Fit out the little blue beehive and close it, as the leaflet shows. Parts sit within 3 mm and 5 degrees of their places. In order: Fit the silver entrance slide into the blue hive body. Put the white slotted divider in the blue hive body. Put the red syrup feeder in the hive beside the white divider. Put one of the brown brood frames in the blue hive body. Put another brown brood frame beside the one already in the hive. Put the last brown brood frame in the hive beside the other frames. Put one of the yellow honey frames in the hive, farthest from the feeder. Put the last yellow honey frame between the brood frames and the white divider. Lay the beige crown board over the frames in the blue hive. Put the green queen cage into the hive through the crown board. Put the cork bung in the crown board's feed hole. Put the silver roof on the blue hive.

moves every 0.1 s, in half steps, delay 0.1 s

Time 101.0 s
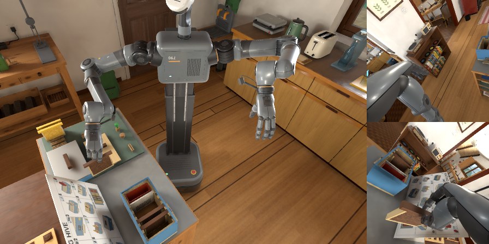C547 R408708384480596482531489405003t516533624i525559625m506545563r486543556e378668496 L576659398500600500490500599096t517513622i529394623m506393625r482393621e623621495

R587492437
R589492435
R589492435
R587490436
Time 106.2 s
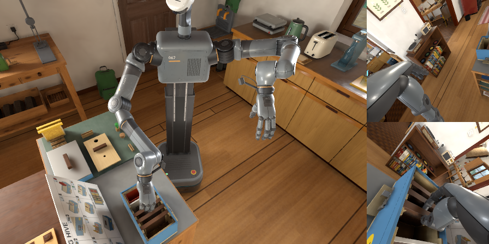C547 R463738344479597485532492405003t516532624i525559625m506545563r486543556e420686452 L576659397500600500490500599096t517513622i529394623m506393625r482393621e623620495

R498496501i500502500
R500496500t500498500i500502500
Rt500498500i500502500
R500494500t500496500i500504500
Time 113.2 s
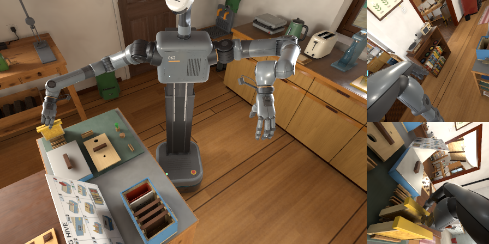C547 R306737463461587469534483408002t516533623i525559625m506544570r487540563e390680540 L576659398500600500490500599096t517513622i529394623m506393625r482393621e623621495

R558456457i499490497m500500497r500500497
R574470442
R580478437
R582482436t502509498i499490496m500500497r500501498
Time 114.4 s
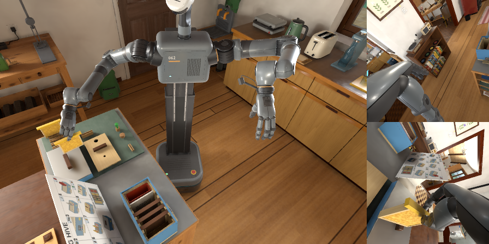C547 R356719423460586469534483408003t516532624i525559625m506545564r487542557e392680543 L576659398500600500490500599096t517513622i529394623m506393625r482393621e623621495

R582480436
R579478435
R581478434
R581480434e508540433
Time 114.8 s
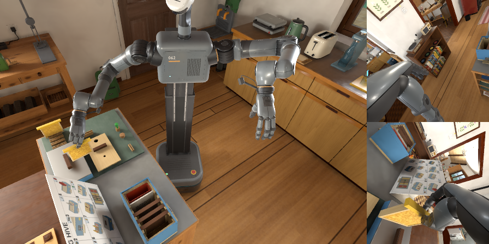C547 R371715411460586469534482408003t516532624i525559625m506545564r487542557e392686534 L576659398500600500490500599096t517513622i529394623m506393625r482393621e623621495

R582480436
R582480436
R582478436
R581478434
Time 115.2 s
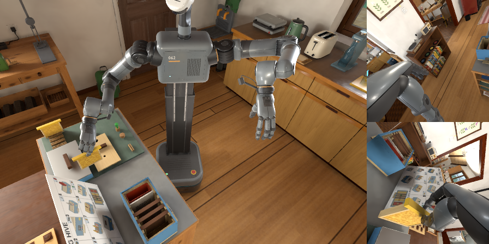C547 R392710394460586469534482408003t516532624i525559625m506545564r487542557e394695514 L576659398500600500490500599096t517513622i529394623m506393625r482393621e623621495

R579480435
R580480437499498498500
R582480436
R582480436
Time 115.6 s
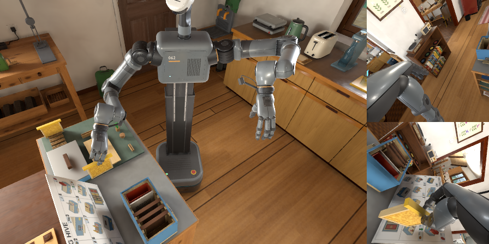C547 R407706381460586468534482408003t516532624i525559625m506545564r487542557e397697499 L576659397500600500490500599096t517513622i529394623m506393625r482393621e623621495

R582480436
R582484436
R581492434497500500500t503510498r500501500
R579498435
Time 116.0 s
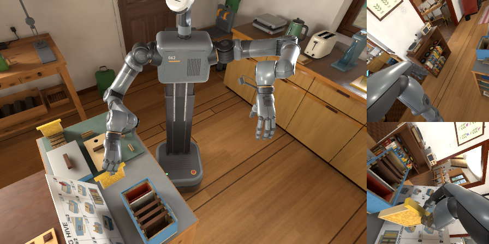C547 R428702365461586468534482408003t516532624i525559625m506545564r487542557e407698476 L576659398500600500490500599096t517513622i529394623m506393625r482393621e623621495

R582500436
R583502435500500500500
R582502436
R582502436
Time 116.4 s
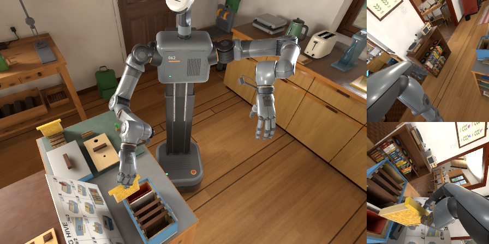C547 R443703352460586468534482408003t517532624i525559625m506545564r486543557e417696464 L576659398500600500490500599096t517513622i529394623m506393625r482393621e623621495

R583504435
R582504433
R581502434
R574506442499500498500
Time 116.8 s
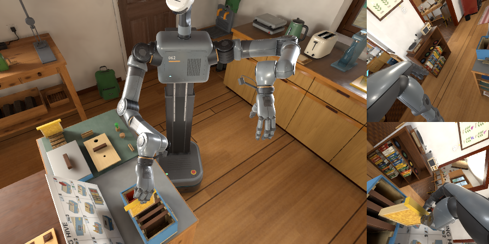C547 R464704335460586468534482408003t517532624i525559625m506545564r486543557e436687447 L576659397500600500490500599096t517513622i529394623m506393625r482393621e623621495

R565516449
R544522465
R519522485
R503518495499500498500
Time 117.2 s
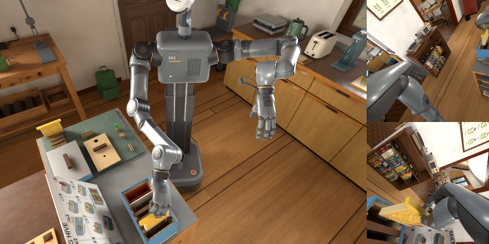C547 R477707325460586468534482408003t517532624i525559625m506545564r486543557e447680442 L576659397500600500490500599096t517513622i529394623m506393625r482393621e623621495

hold
hold
R500500503
hold
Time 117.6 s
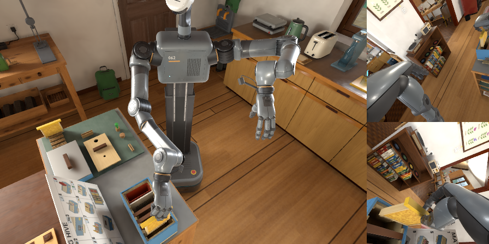C547 R477709325461586468534481408003t517532624i525559625m506545564r486543557e447681442 L576659398500600500490500599096t517513622i529394623m506393625r482393621e623621495

hold
R500508500500502500500
R500518500
R501536502499502498500
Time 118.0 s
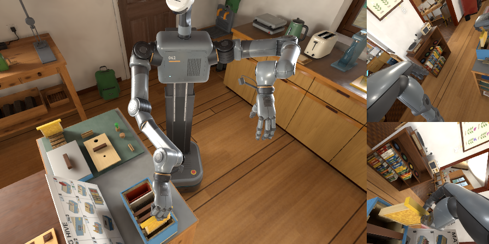C547 R477710325460586468533481408003t517532624i525559625m506545564r486543557e448681442 L576659398500600500490500599096t517513622i529394623m506393625r482393621e623621495

R500554500496502495500
R498566501493502495500
R498566501492500493500
R498556501493500495500
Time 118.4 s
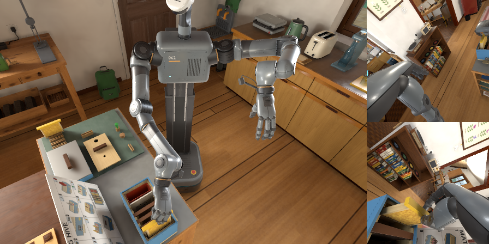C547 R477720325462586467531478408003t517532624i525559625m506545564r486543557e449683444 L576659397500600500490500599096t517513622i529394623m506393625r482393621e623621495

R500540500495500497500
R501526502495500497500
R500518503
R500508500
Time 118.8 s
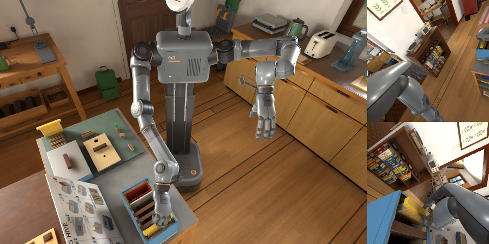C547 R477731325465586463531473409003t517532624i525559625m506545564r486543557e450686446 L576659397500600500490500599096t517513622i529394623m506393625r482393621e623621495

hold
hold
hold
R500500503499500498500
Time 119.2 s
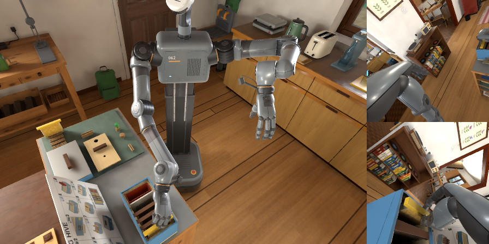C547 R477732325465586463531473409003t517532624i525559625m506545564r486543557e450686446 L576659397500600500490500599096t517513622i529394623m506393625r482393621e623621495

R500506503497500500500
R498510501497500500500
R500510500
R500508500
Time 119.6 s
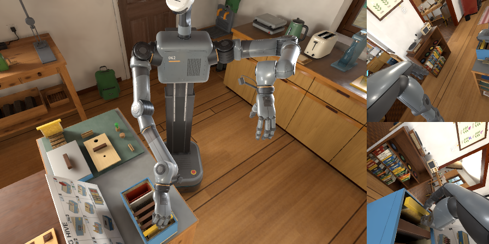C547 R477733325465585461531471409003t517532624i525559625m506545564r486543557e450687446 L576659398500600500490500599096t517513622i529394623m506393625r482393621e623621495

R500508500
R501508502
R499504506
R497502505501500502500
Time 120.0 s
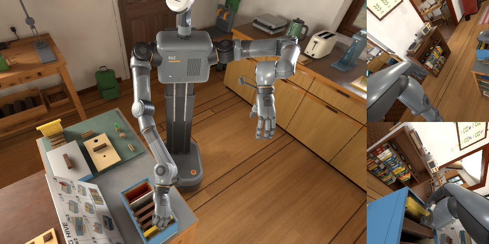C547 R477735325465585461531471409003t517532624i525559625m506545564r486543557e451686446 L576659397500600500490500599096t517513622i529394623m506393625r482393621e623621495

R500502500511500507500
R503502495517500512500
hold
hold
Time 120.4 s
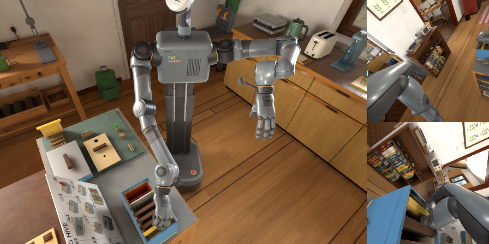C547 R477736325461586467532479408003t517533624i525559625m506545564r486543557e454683445 L576659398500600500490500599096t517513622i529394623m506393625r482393621e623621495

hold
hold
hold
R500498500t502509497i499491497
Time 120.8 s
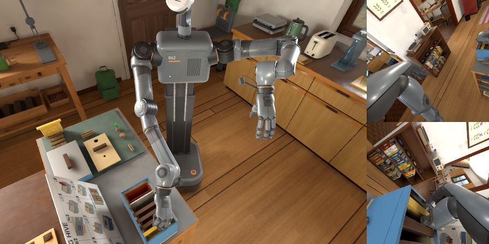C547 R477736325461586468532480407003t517533624i525559625m506545564r486543557e455683444 L576659398500600500490500599096t517513622i529394623m506393625r482393621e623621495

Rt501504499i500496499
R501496502t500499500i500501500
Rt500499500
R498496501t500499500i500502500
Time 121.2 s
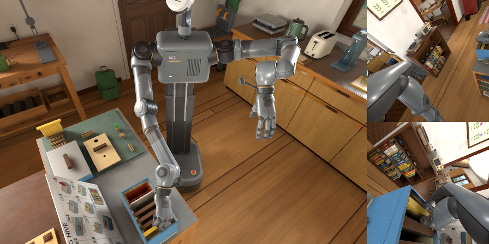C547 R477736325460586468532480407004t517532624i525560626m506545564r486543557e454683444 L576659397500600500490500599096t517513622i529394623m506393625r482393621e623621495

R498494501t500497500i500503500m500500502r500499501
R498486501t500496500i500504500m500499505r500499505
R494476505t500498500m500498507r500497507
R479470519503500498500m500499507r500498507
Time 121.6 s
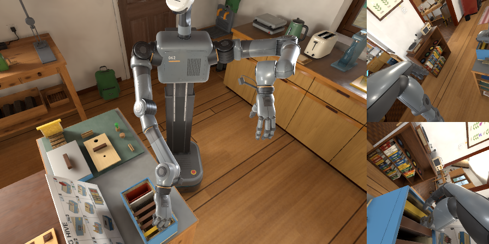C547 R477734326461586468532480407008t517529624i525563625m506544566r487542558e453683444 L576659398500600500490500599096t517513622i529394623m506393625r482393621e623621495

R456470535505500496500m500500506r500499505
R434478552505498493500e415546541
R421488564507498492500e409546553
R416496568507500492500e416540558
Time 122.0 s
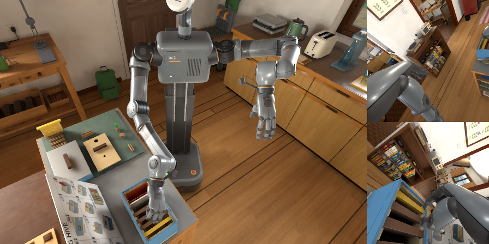C547 R468728332463588470532481407009t517528624i525564625m506543574r487540566e440691450 L576659397500600500490500599096t517513622i529394623m506393625r482393621e623621495

R417496565507500492500
R417496565507500492500
R419496566507500492500
R417496565508500491500
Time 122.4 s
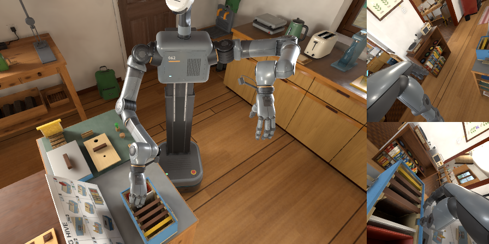C547 R448727349470592474531484406009t517528624i525564625m506543574r487540566e419699467 L576659397500600500490500599096t517513622i529394623m506393625r482393621e623621495

R415496567508500491500
R415498567507500492500
R417498565507502492500
R418498567
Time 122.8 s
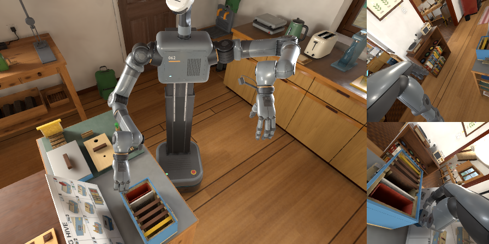C547 R432726362475594478530486406009t517528624i525564625m506543574r487540566e409700478 L576659398500600500490500599096t517513622i529394623m506393625r482393621e623621495

R418500567503500498500
R418502567
R418502567
R419502566
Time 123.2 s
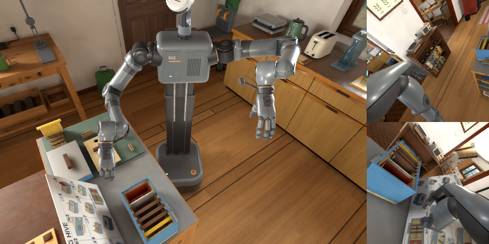C547 R411726379477595480530487405009t517528624i525564625m506543574r487540566e396696499 L576659398500600500490500599096t517513622i529394623m506393625r482393621e623621495

R422502566
R421502567
R419502566
R419502566
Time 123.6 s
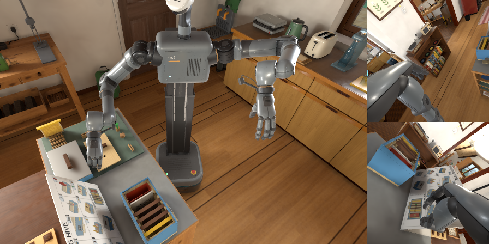C547 R395726392477595480530487405009t517528624i525564625m506543574r487540566e391692512 L576659398500600500490500599096t517513622i529394623m506393625r482393621e623621495

R418504567
R419504566502498499500
R419502566
R419502566
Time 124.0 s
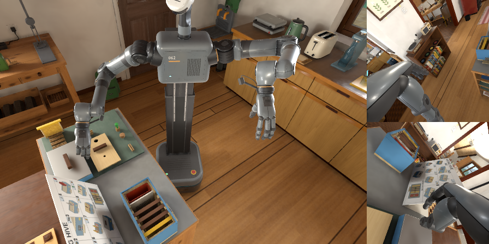C547 R375727409478595480531487406009t517528624i525564625m506543574r487540566e386681530 L576659398500600500490500599096t517513622i529394623m506393625r482393621e623621495

R418502567
R418502567501500502500
R419504566500500503500
R419506566498500504500
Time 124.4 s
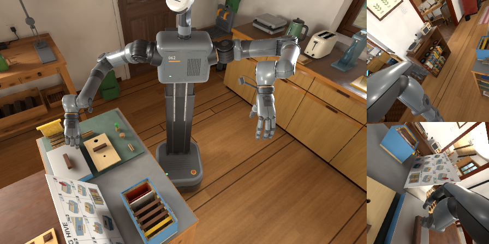C547 R357727424477595480531488406009t517528624i525564625m506543574r487540566e386674540 L576659398500600500490500599096t517513622i529394623m506393625r482393621e623621495

R419506566498500507500
R418508567496500508500
R419508569495500509500
R421508567495500509500
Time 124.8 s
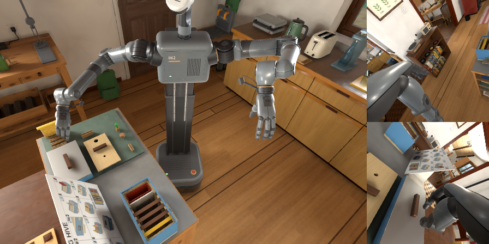C547 R341728437474594478531487406009t517528624i525564625m506543574r487540566e388672545 L576659398500600500490500599096t517513622i529394623m506393625r482393621e623621495

R419508566495500509500
R418508564495500509500
R419508566495500509500
R418508567495500509500
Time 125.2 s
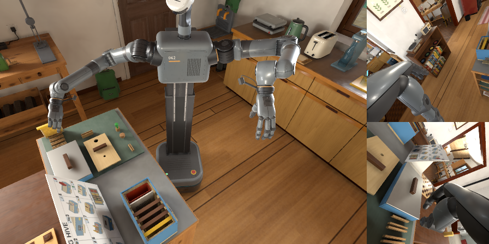C547 R321730454467590473533484407009t517528624i525564625m506543574r487540566e391676546 L576659398500600500490500599096t517513622i529394623m506393625r482393621e623621495

R419508566495500509500
R428512557496500508500
R439518548498500507500
R462520530498500504500
